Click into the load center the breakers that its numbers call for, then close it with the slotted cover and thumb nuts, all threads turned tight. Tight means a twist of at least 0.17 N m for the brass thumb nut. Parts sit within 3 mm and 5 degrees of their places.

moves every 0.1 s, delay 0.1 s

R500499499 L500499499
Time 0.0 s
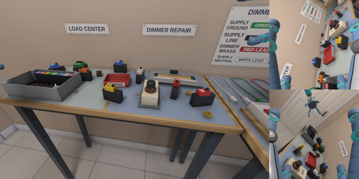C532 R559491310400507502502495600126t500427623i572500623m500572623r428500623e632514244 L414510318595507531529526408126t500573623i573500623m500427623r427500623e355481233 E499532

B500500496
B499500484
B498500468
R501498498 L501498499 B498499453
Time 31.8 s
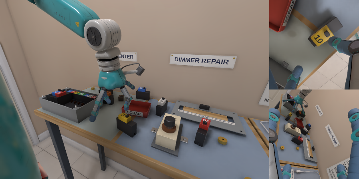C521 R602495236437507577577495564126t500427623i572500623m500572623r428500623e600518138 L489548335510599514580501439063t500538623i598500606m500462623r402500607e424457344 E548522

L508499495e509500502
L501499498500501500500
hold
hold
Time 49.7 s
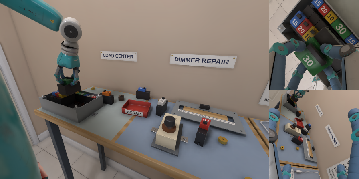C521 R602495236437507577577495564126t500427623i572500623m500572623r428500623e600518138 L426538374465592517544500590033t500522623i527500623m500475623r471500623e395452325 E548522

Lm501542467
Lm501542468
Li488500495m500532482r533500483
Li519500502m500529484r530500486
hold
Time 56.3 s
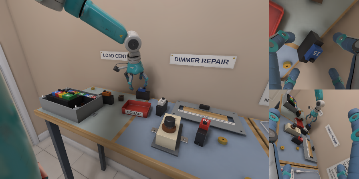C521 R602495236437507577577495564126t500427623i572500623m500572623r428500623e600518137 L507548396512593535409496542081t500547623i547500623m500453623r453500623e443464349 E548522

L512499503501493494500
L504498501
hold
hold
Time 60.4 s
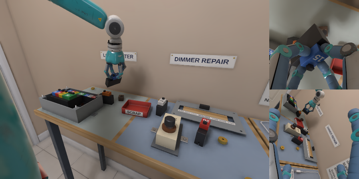C521 R602495236437507577577495564126t500427623i572500623m500572623r428500623e600518138 L475536386491596528587494549033t500523622i517500620m500476622r483500619e421452342 E548522

L474496489492544517500
L474496489491543517500
L475496490490544517500
L475496490490543516500
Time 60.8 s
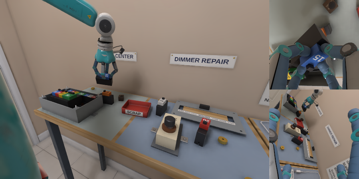C521 R602495236437507577577495564126t500427623i572500623m500572623r428500623e600518138 L464535381483596525597521484033t500523622i517500620m500476622r483500619e414452339 E548522

L474495489489544515500
L474495489488544515500
L475496489487543515500
L475497489486543515500i467500473m501539471r530500479
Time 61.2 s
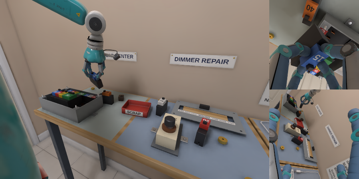C521 R602495236437507577577495564126t500427623i572500623m500572623r428500623e600518138 L453534377477595522559532426033t500523622i517500620m500476622r484500619e406452334 E548522

L475498490486543515500
L475499489485543514500
L476501490484540513500
L478504491485537512500
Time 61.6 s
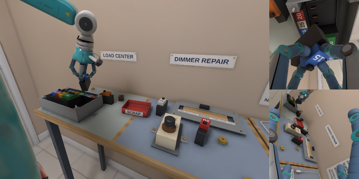C521 R602495236437507577577495564126t500427623i572500623m500572623r428500623e600518138 L442533372469593519496519402033t500523622i517500620m500476622r483500619e400452330 E548522

L482506493488530509500m501539470
L488509495492520506500i467500472m501539470
L494508497496510503500m501539470
L498503498498504501500m501539471
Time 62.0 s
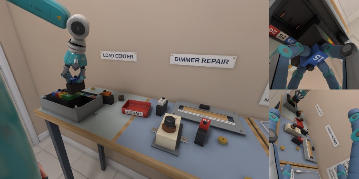C521 R602495236437507577577495564126t500427623i572500623m500572623r428500623e600518138 L435537370465592517458501409033t500523622i517500620m500476622r483500619e399453329 E548522

Lm501539471
Lm501539471
Lm502539471
Li473500480m500529484r501500496
Lm500527485r490500500
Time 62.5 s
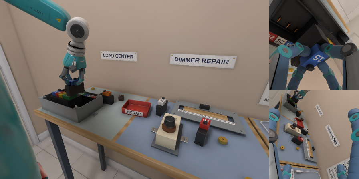C521 R602495236437507577577495564126t500427623i572500623m500572623r428500623e600518138 L435538369465592517456500410033t500523622i517500620m500476622r483500619e399453329 E548522

Lr482500505
Li474500482r482500505
Lm500529484r482500504
Lm500525488r482500501
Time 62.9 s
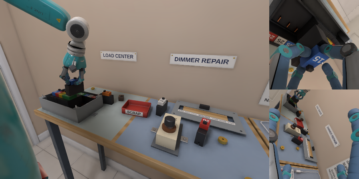C521 R602495236437507577577495564126t500427623i572500623m500572623r428500623e600518138 L435538369465592517456500410033t500522621i516500619m500475622r466500623e399453329 E548522

Lr484500500
Lt500473483i475499482r486500498
hold
hold
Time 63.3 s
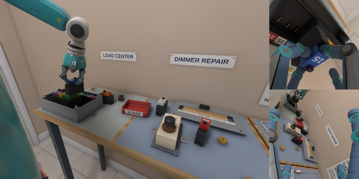C521 R602495236437507577577495564126t500427623i572500623m500572623r428500623e600518138 L435538369465592517456500410034t500521621i516500620m500474623r448500623e399453329 E548522

L499501499501500497500
L499506498501499494500
L498514498501499494500
L498521498500499495500
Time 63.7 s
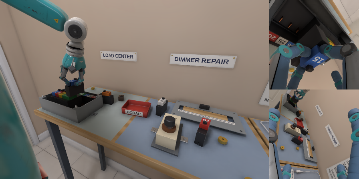C521 R602495236437507577577495564126t500427623i572500623m500572623r428500623e600518138 L435540369470594518457503410034t500521621i516500620m500474623r445500622e397453328 E548522

L498525499500500497500
L498524501
L499521500
L500517499
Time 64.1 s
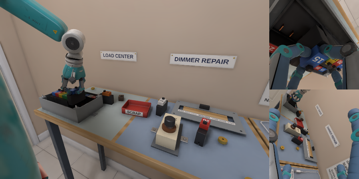C521 R602495236437507577577495564126t500427623i572500623m500572623r428500623e600518138 L434551369473595518457505410034t500521621i516500620m500474623r445500622e401454331 E548522

L500515500
L499514500
L500514500
L500514501
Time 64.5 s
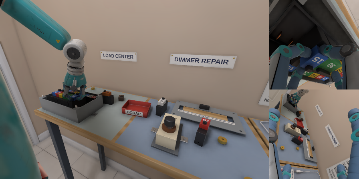C521 R602495236437507577577495564126t500427623i572500623m500572623r428500623e600518138 L434557369473595518457505410034t500520621i515500619m500473623r445500622e403456334 E548522

L501514501t500480489i481500488r490500497
hold
hold
L501514501
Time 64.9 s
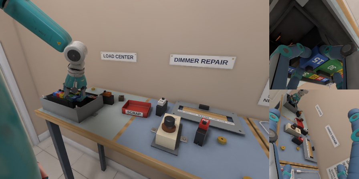C521 R602495236437507577577495564126t500427623i572500623m500572623r428500623e600518138 L434558370473594519457505410034t500520620i515500618m500473622r438500620e404456335 E548522

L501513501m500517494
L501506501t500487494i484500491
L501499501
L501496501
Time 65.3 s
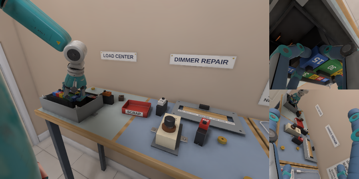C521 R602495236437507577577495564126t500427623i572500623m500572623r428500623e600518138 L434557369473595518457505410034t500521621i515500619m500473623r436500619e403456333 E548522

L501495501
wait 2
Lt500489495i487500493m500513496
Lt500496499i496500498m500504499
Lt500501500i501500500m500499500r499500500
Lt500502500i502500500m500498500r498500500
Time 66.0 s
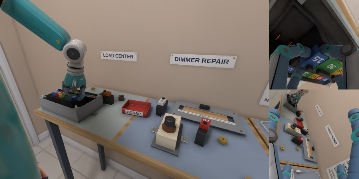C521 R602495236437507577577495564126t500427623i572500623m500572623r428500623e600518138 L434557369473595518457505410036t500522622i516500619m500473623r435500619e403456333 E548522

Lt500502500i503500500m500497500r496500500
Lt500503499i504500500m500495499r495500499
Lt500516500i520500503m500487500r496500501
Lt500517501i520500503r502500503
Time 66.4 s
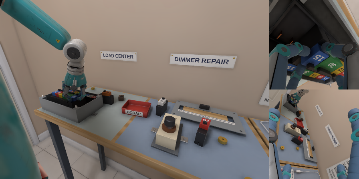C521 R602495236437507577577495564126t500427623i572500623m500572623r428500623e600518138 L434556369473595518457505410049t500529622i523500620m500467623r431500619e403456333 E548522

Lt500512501i518500502r507500503
Li510500501r510500503
L500498499r510500502
L501491499i503500501r509500501
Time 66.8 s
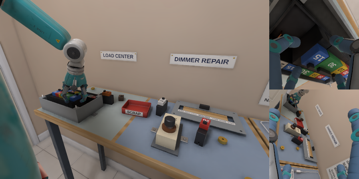C521 R602495236437507577577495564126t500427623i572500623m500572623r428500623e600518138 L434556369473595518457505410069t500541623i539500622m500459623r437500622e403456333 E548522

L505483499r509500501
L516477498r508500500
L528475498500501501500r508500500
L540481497500502501500r507500500
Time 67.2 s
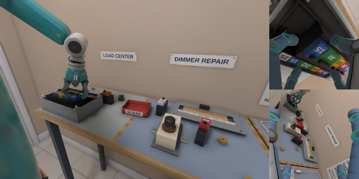C521 R602495236437507577577495564126t500427623i572500623m500572623r428500623e600518138 L439549369473595518457505410069t500541623i541500623m500459623r448500623e403454333 E548522

L549489496500503502500r507500500e532500521
L552496496500503502500r507500500e541501524
L552499496500502501500r506500500
L551501495500502501500
